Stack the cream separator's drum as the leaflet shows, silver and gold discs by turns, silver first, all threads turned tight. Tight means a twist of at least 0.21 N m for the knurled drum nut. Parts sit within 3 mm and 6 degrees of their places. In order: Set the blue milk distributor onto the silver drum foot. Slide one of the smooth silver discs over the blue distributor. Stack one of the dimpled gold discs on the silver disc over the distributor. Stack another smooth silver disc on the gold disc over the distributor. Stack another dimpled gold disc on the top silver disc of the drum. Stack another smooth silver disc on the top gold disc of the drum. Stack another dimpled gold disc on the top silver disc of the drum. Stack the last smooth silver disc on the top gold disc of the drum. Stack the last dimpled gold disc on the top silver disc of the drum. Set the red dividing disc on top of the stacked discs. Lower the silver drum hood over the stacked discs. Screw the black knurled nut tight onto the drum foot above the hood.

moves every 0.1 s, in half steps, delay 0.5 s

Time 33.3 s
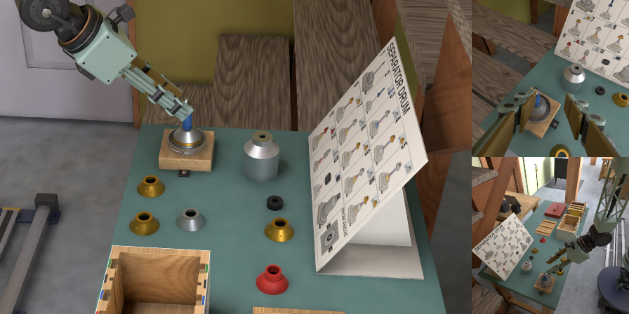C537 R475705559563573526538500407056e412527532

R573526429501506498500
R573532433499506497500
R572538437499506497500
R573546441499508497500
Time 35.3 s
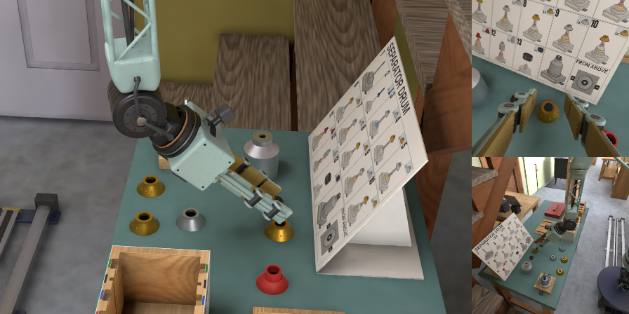C537 R523729513568571518526500403056e451551494

R500502500
R498500499500500500460
R500500500500500500460
R500500500500500500460
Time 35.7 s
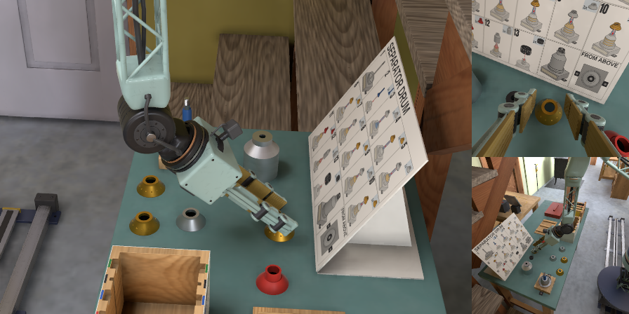C537 R526736514568571518526500403056e456558495

hold
R500500500500500500460
R500500500500500500469
hold
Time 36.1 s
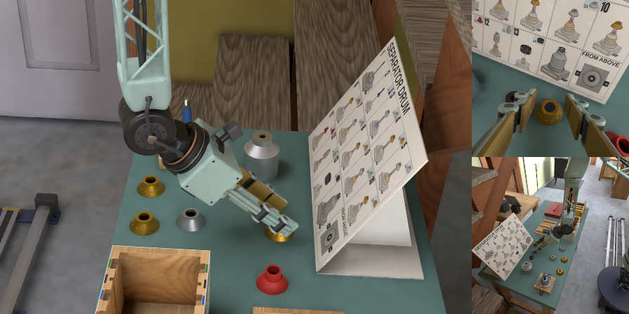C537 R526737514568571518526500403056e456560495

hold
hold
hold
R497472503
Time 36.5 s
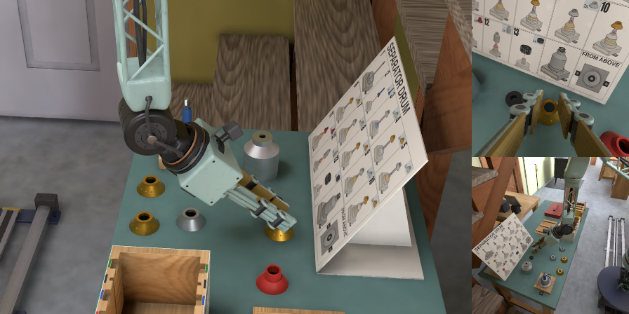C537 R526737514568571518526500403030e456559495

R491444512
R476426530499498502500
R463428548499496502500
R450432561499494502500
R446440567500494500500
R444448571500494500500
R442452572500494500500
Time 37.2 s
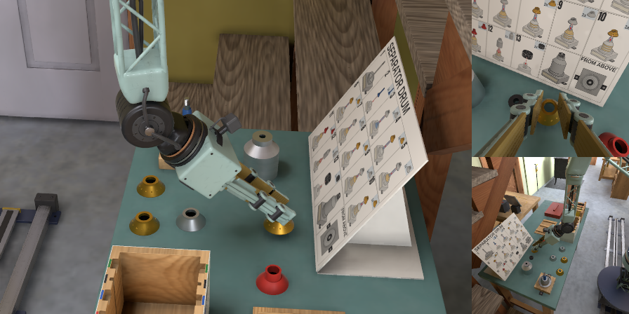C537 R525731515569570518526500403030e453554496

R442454572502494501500
R441458574502492501500
R440462576501492503500
R440464578501494503500
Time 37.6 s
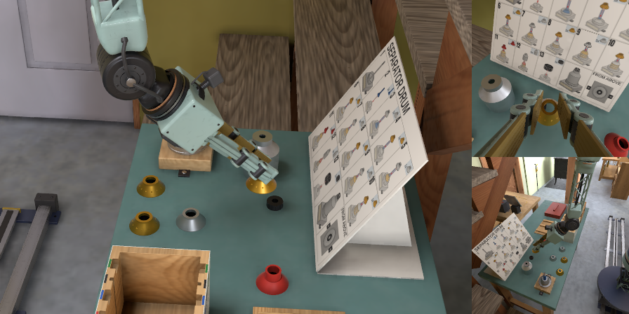C537 R516716527567571520529499404030e440539503

R438468577500494500500
R438472577500492500500
R441482574
R446490567502494501500
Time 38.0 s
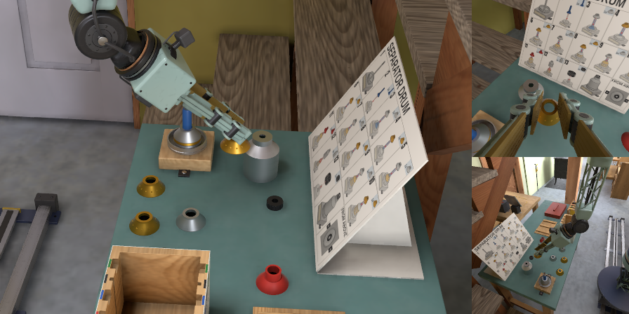C537 R503706543567571523533499406030e426530513

R460498551
R473504533
R488506517
hold
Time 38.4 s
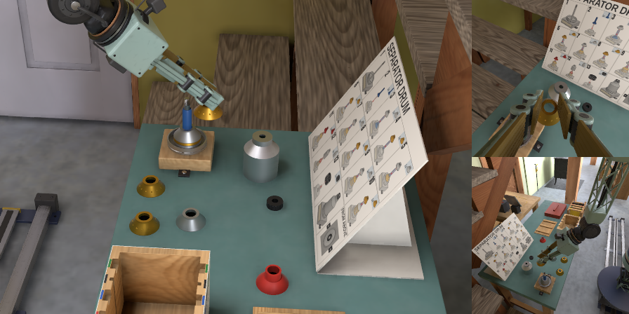C537 R489698560566571526537499407030e412523524

R500500500499498502500
hold
hold
R502528501
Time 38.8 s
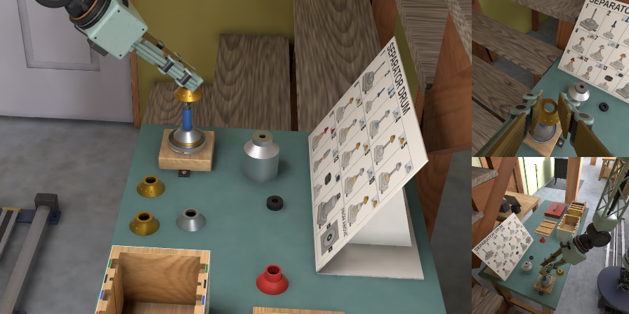C537 R479698571565571527539499408030e405522532

R502554501
R503566503
R500560500
R498560499
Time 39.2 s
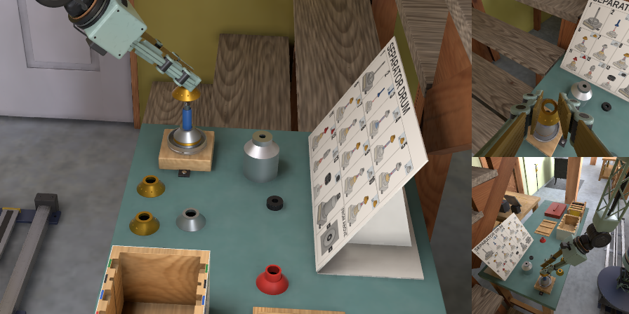C537 R479698572564571528540500408030e405522532

R500564500
R500552500
R500536500500500500526
R498516499
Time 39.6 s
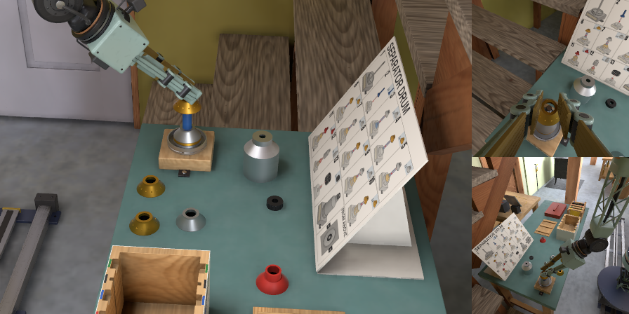C537 R479707572564571527540500408030e411530537

hold
hold
hold
hold
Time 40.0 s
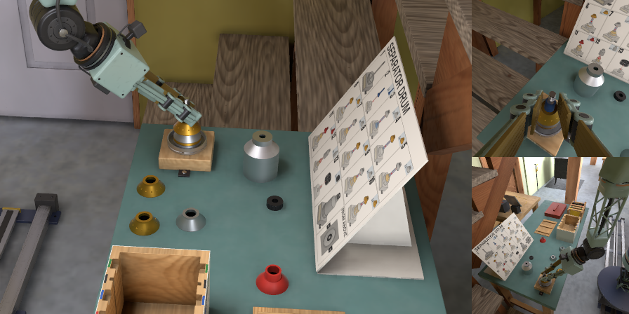C537 R479720572565571528540500408030e418542543

R500500500
hold
hold
R486480491
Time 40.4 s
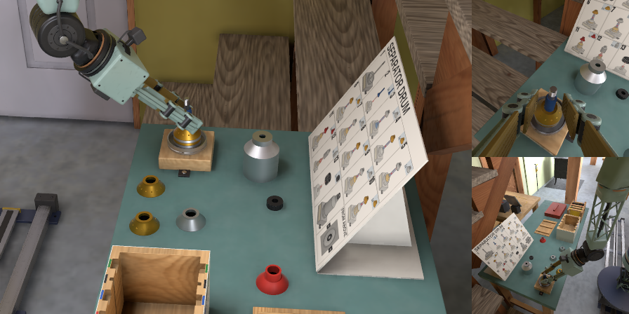C537 R479722572565571528540500408054e419544544

R470460476
R465454449500506500500
R475466427499512502500
R488482410499516502500
R500498400499520502500
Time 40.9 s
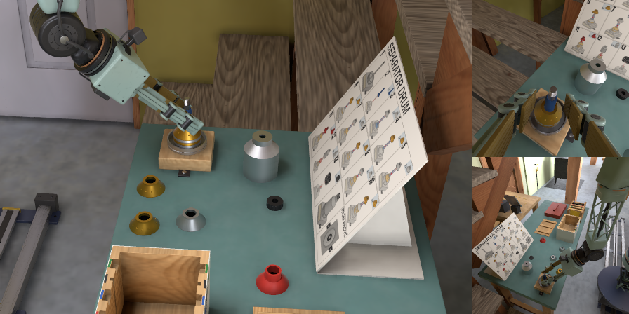C537 R479722572564571528540499408056e419544544

R511514400499520504500
R517520402499520504500
R519526402497520503500
R520532405497520501500
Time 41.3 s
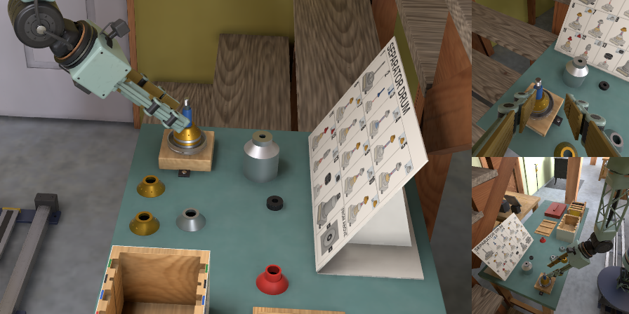C537 R473713560566572524535500406056e415535539

R521536414497520501500
R520538427497518501500
R516536450497514501500
R512528473
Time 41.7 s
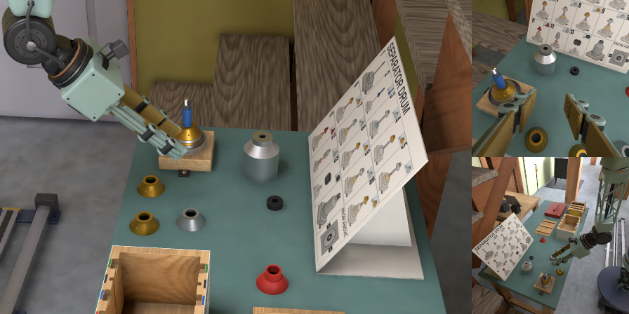C537 R475716538566573516522501402056e422535530

R506516489
hold
hold
hold
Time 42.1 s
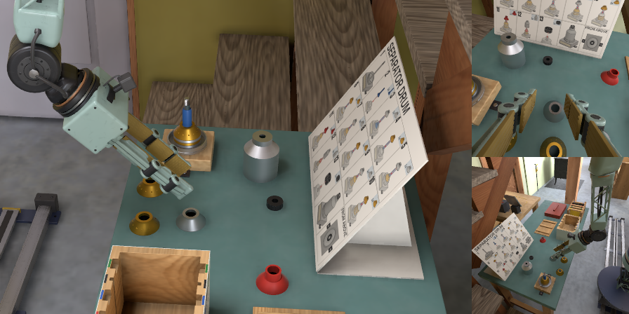C537 R479724521567574507510501400056e434543522

R506516500
R515532501
R518542502
R515538501
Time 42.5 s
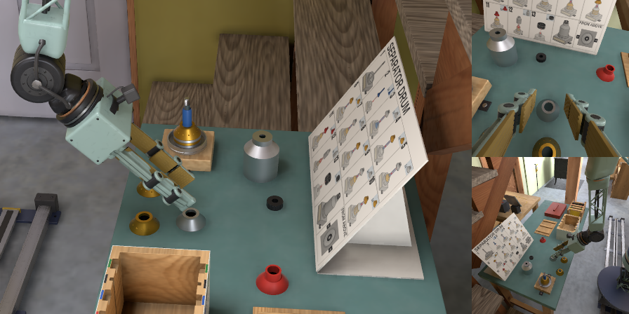C537 R480726519567574506508500400056e437547521

R511530500
R508520501
R502508501
hold
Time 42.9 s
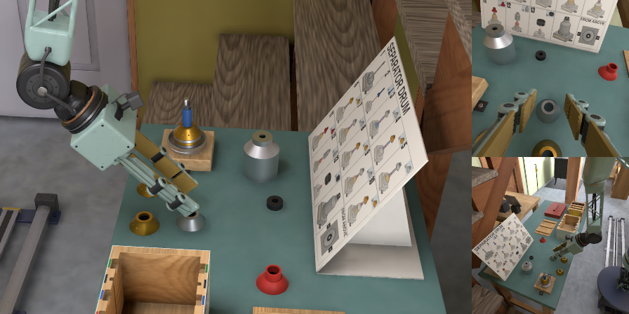C537 R483731519567574505508500400056e440550522

hold
R500500500500500500460
R500500500500500500460
R500500500500500500460
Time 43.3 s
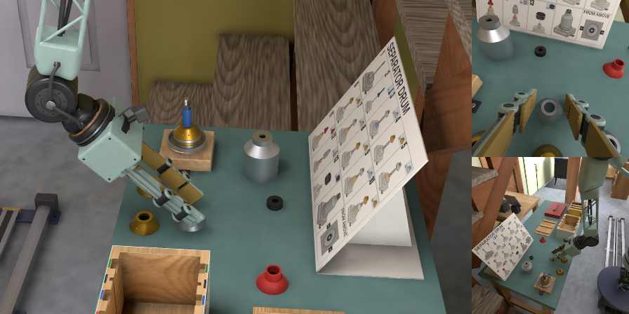C537 R484737519567574505508500400056e444557523

R500500500500500500460
R500500500500500500465
hold
hold
hold
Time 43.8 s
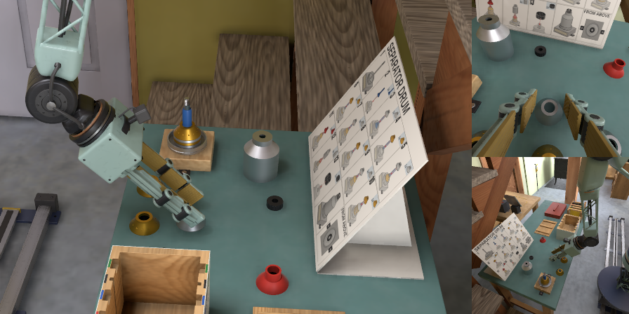C537 R485737519567574505508500400048e444558523

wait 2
R499474502
R499446508
R496426524499496502500
R498422542499492502500
R497422556499490502500
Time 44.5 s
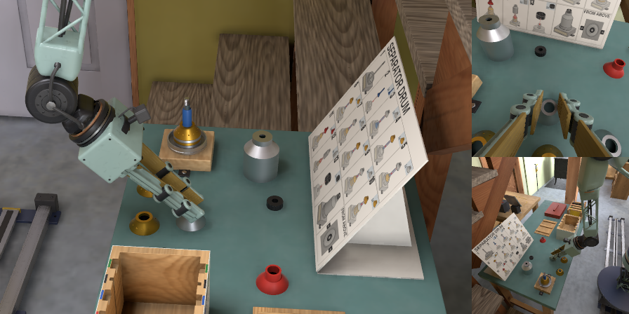C537 R484737519567574505508500400030e444558523

R494426564500488500500
R494434570500488500500
R494438574501486498500
R494444581502486501500
